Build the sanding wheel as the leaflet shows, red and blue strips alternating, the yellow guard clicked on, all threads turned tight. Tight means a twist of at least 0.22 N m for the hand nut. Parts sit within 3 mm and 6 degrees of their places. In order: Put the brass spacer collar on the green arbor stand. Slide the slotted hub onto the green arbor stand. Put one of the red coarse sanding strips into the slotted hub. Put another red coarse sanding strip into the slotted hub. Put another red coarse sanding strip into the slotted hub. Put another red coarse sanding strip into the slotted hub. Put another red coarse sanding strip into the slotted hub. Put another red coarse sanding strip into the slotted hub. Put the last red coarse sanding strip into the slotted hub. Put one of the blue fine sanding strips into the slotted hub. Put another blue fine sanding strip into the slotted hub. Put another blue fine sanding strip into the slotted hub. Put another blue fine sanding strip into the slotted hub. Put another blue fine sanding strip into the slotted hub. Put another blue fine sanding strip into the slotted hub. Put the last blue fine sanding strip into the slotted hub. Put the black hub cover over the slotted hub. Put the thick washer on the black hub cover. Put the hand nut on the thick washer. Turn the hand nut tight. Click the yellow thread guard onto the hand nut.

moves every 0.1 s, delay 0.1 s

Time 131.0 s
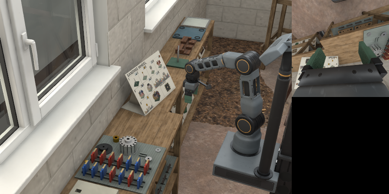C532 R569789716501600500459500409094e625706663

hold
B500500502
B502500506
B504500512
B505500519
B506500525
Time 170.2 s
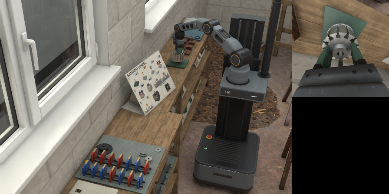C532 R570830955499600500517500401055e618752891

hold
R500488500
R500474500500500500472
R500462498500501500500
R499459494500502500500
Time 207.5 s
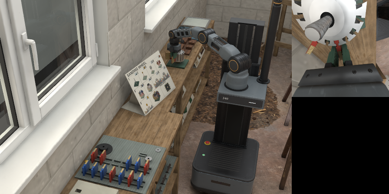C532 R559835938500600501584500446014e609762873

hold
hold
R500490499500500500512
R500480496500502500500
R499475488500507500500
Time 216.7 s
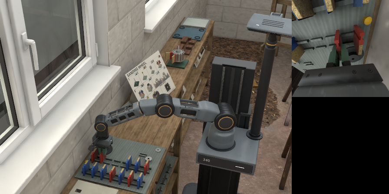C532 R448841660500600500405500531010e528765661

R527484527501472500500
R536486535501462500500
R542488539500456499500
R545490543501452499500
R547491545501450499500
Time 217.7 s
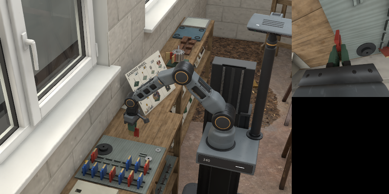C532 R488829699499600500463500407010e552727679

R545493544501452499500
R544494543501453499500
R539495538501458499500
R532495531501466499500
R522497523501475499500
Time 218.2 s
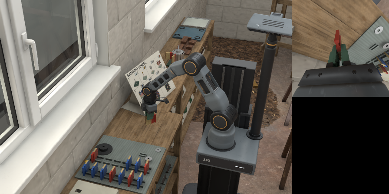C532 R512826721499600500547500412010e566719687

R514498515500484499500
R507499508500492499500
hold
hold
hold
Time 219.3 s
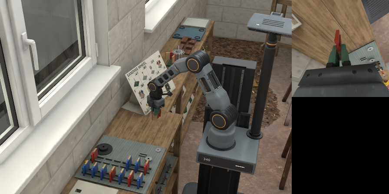C532 R520825730500600500568500427010e570718691

B471500500
B465500500
B460500500
B454500500
B449500500
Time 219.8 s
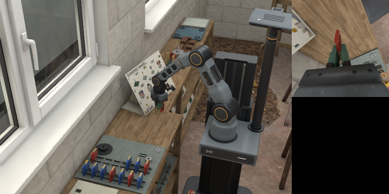C532 R526825747500600500568500427010e575718706

B444500501
B440500501
B437500500
B434500500
B431500500
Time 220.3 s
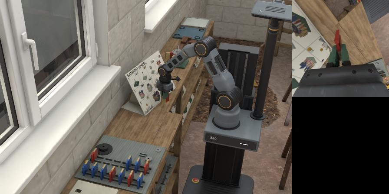C532 R536825778500600500568500427010e585718735

B428500500
B426500500
B426500501
B426500501
B426500501
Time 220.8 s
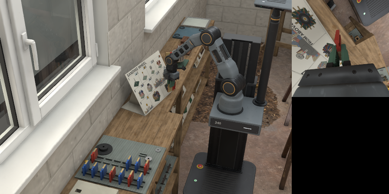C532 R548825814500600500569500427010e597718772

B427500500
B430500500
B432500500
B434500500
B437500500
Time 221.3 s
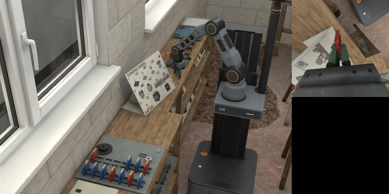C532 R560825850500600500569500427010e609718808

R500500499 B441500500
B445500501
B451500501
B456500500
B462500500
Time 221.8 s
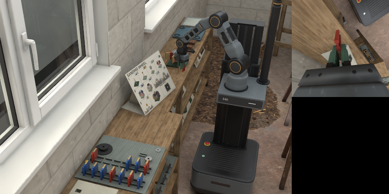C532 R569825878500600500569500427010e619718838

B467500500
B473500500
B480500500
B487500500
B493500500
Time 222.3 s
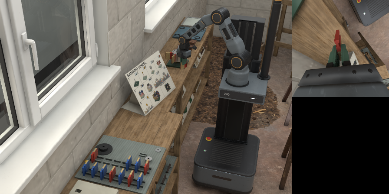C532 R574825893500600500569500427010e624718853

hold
hold
R500499501500499500500
R501496509500493500500
R501492519501486499500
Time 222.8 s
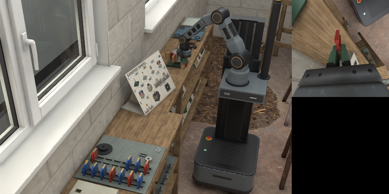C532 R574824894500600500570500429010e625718855

R502486532502476499500
R502483543502467499500
R503483555501459499500
R503486561501454499500
R503494556500457500500
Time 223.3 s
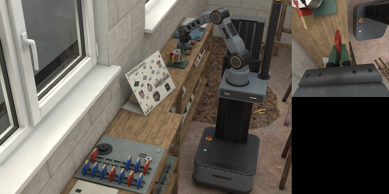C532 R575817916501600502598500478010e625721862

R503502547499463500500
R502506534499472499500
R501505522500482499500
R500503510500491500500
hold
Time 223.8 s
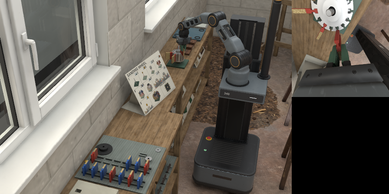C532 R576818935501600500595499531010e623732874

hold
hold
R499502500
R499505500
R499509500500499500500
R500514500
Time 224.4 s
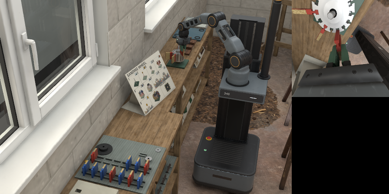C532 R576819936501600500595499532010e623733876

R500523500
R500530499500502500500
R495528498500508500500
R490522497500516500500
R481514497500528500500
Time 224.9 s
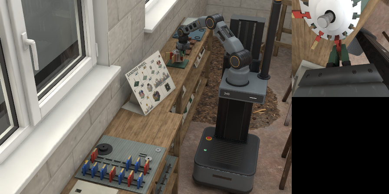C532 R575831936501600500596499528010e620738878

R473507499500538501500
R471502503500541501500
R473501507500540501500
R480500508501532500500
R487500506501521500510
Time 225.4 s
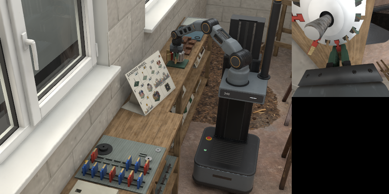C532 R563835936501600500593499464010e613747880

R493501504500511501505
hold
R500502500
hold
R500500500
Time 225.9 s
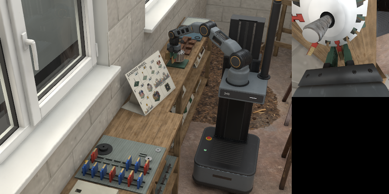C532 R559835938501600500584499446017e611751881

hold
hold
hold
R500489499500501500512
R501478497500503500500
R505473488500509500500
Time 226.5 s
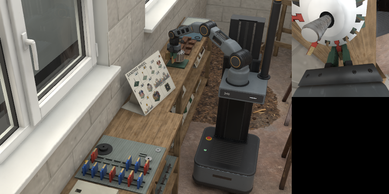C532 R559834938500600500584500445015e612751881

R509474478500518500500
R514477465500530500500
R519481456500538500500
R520485454500539500500
R518489458499537500500
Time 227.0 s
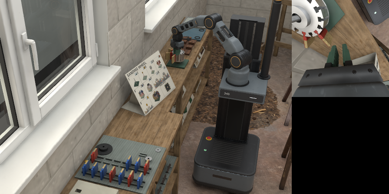C532 R565821924500600501555500416015e618732870

R513493469499528500500
R509496479499518500500
R505499490499509500500
R501500497
hold
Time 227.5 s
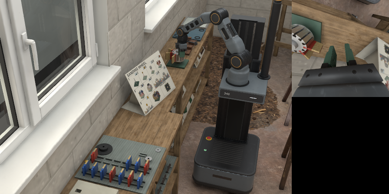C532 R572818909500600500513500401027e624722861

hold
hold
B502500500
B507500500
B513500500
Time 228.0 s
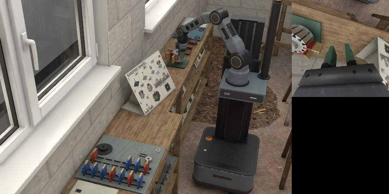C532 R571818909500600500513500401027e624722861

B519500500
B524500500
B529500500
B534500500
B539500500
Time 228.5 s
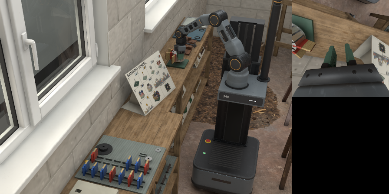C532 R568818899500600500513500401027e620722851

B544500500
B549500501
B552500501
B555500500
B560500500
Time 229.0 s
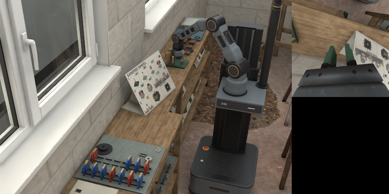C532 R560818876500600500513500401027e613722828

B563500500
B566500501
B568500500
B570500500
B572500500
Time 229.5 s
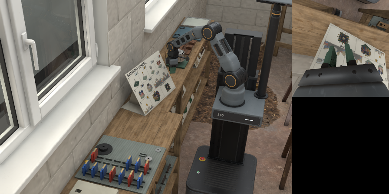C532 R549818843500600500513500401027e602722795

B574500501
B575500501
B574500500
B575500500
B575500500
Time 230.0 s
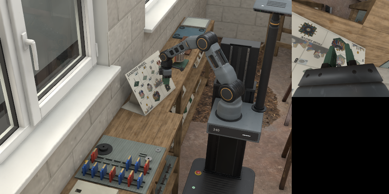C532 R537818805500600500513500401027e589722757

B574500500
B573500500
B572500501
B569500501
B568500500
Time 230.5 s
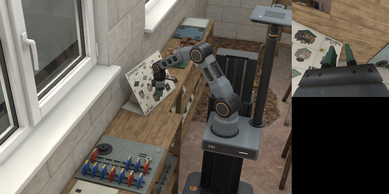C532 R524818767500600500513500401027e577722719

B565500500
B562500500
B558500500
B555500500
B551500500
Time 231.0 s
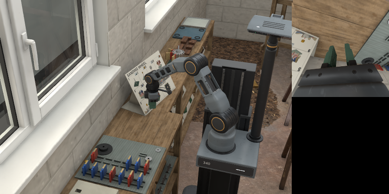C532 R514818735500600500513500401027e566722687

B547500501
B542500501
B538500500
B534500500
B528500500
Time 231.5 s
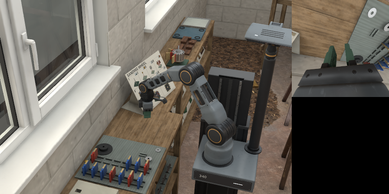C532 R506818711500600500513500401027e559722663

B522500500
B517500500
B512500500
B506500500
hold
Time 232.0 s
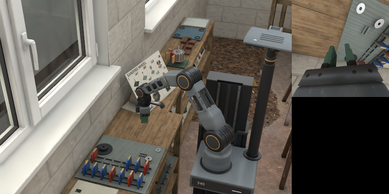C532 R502818700500600500513500401027e555722652

hold
hold
hold
R493502496500506500500
R485504492500513500500
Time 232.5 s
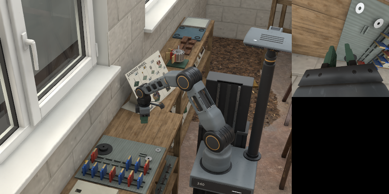C532 R502818700500600500512500401027e555722652

R475507486500522500500
R467510481499530500500
R457513476499537501500
R450515473499543501500
R448515472499546501500
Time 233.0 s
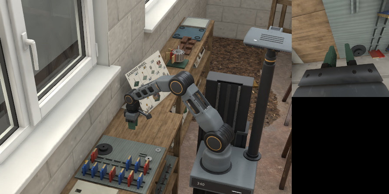C532 R485823690500600500461500408027e546727651

R446516471499547501500
R446516471500547501500
R447515471500547501500
R448515471499546501500
R450515473499544501500
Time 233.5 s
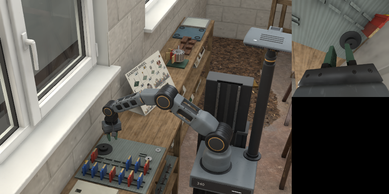C532 R456831675499600500404500471027e529744646

R456513477500538501500
R463511481500532500500
R473508487500523500500
R483507492500515500500
R492503496500507500500
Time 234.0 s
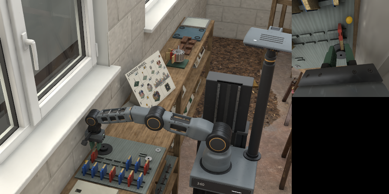C532 R436837664500600501404500529027e517771641

hold
hold
hold
R500507500
R500514499499500500473
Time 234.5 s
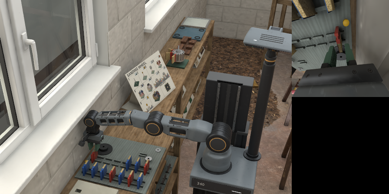C532 R435838664500600501405500533027e516778640

R501517499
R501514499
R500508499
hold
R500502500
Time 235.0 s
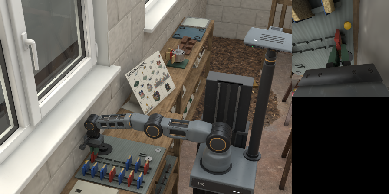C532 R435844663500600500405500533010e516782640

hold
hold
hold
R501494500
R503486501501497501500
R510479505501490501500
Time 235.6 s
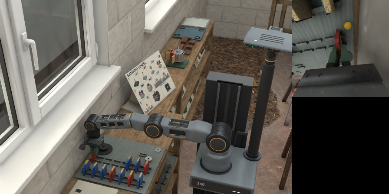C532 R435843663501600500405501533009e516781641

R520479508501481501500
R530478512501471501500
R539476516501462501500
R545475519500456500500
R547474521500452498500
